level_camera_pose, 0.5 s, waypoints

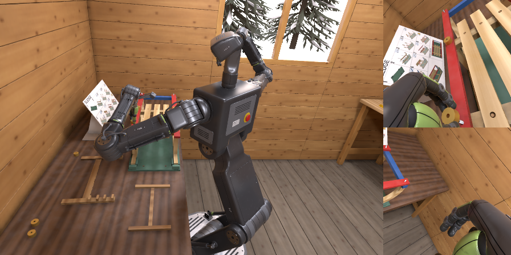R 221 353 1487, 0 100 0, -58 0 81, 34, tips 15 22 125, 24 71 126, 6 72 126, -10 40 66, -22 39 60. L -266 586 1100, -1 100 0, 35 1 -94, 18, tips 15 -29 124, 24 -60 126, 7 -63 125, -10 -43 56, -22 -41 51. Base. Camera 831, 4 48 87, 100 -7 0
R555588622500600500442500581034t500500500i500500500m500500500r500500500l500500500 L433646525499600500535501406018t500500500i500500500m500500500r500500500l500500500 B500500500

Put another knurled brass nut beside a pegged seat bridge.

R555588622500600500442500581035l500500499 L433646525499600500535500406004t501487496i499506498m500507497
